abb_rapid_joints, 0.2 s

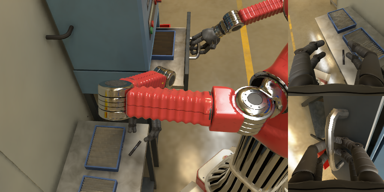R joints 70 47 -90 111 47 -40 32, 554 -87 878, 50 50 -71, 50 51 70, 0, tips 18 -7 146, 18 2 144, -18 3 144, -18 -6 146. L joints 98 46 -128 118 -102 110 90, 337 403 891, -26 75 -61, 96 29 -5, 59, tips 18 37 147, 18 -38 147, -18 -38 147, -18 37 147. Torso joints 446. Camera -158 667 1817, 53 -33 -78, -61 -79 -9
T_ROB_R: MoveAbsJ [70.2,47.4,-89.7,111.1,46.5,-39.8,32.5], vmax, fine, tool0;
T_ROB_R: g_MoveTo 0.0;
T_ROB_R: Set_thumb [18.4,-6.9,146.0];
T_ROB_R: Set_index [18.4,2.1,143.7];
T_ROB_R: Set_middle [-18.4,2.6,144.2];
T_ROB_R: Set_ring [-18.4,-6.3,145.6];
T_ROB_L: MoveAbsJ [97.7,46.3,-128.4,117.6,-101.7,110.0,89.8], vmax, fine, tool0;
T_ROB_L: g_MoveTo 59.0;
T_ROB_L: Set_thumb [18.4,37.4,147.0];
T_ROB_L: Set_index [18.4,-37.6,146.7];
T_ROB_L: Set_middle [-18.4,-37.5,146.8];
T_ROB_L: Set_ring [-18.4,37.4,146.5];
Set_torso [445.9];

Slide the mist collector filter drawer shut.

T_ROB_R: MoveAbsJ [73.2,38.8,-90.5,101.9,50.0,-39.9,31.2], vmax, fine, tool0;
T_ROB_R: Set_thumb [18.4,22.6,126.4];
T_ROB_R: Set_index [18.4,-31.7,117.1];
T_ROB_R: Set_middle [-18.4,-32.1,117.8];
T_ROB_R: Set_ring [-18.4,32.7,117.0];
T_ROB_L: MoveAbsJ [97.7,46.3,-128.4,117.5,-101.8,109.9,89.7], vmax, fine, tool0;
T_ROB_L: g_MoveTo 59.4;
T_ROB_L: Set_thumb [18.4,37.7,147.0];
T_ROB_L: Set_index [18.4,-37.9,146.8];
T_ROB_L: Set_middle [-18.4,-37.9,146.9];
T_ROB_L: Set_ring [-18.4,37.8,146.5];
